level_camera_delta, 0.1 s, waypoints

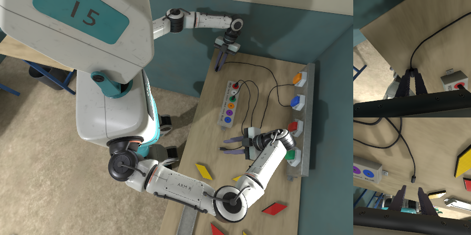R 177 793 131, -56 83 5, -9 1 -100, 40. L 184 844 625, -23 92 -32, 82 0 -58, 14. Base. Camera 861, -8 94 34, 100 8 0

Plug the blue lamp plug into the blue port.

R500500500500499499500 L500484500500499500486 B500500500
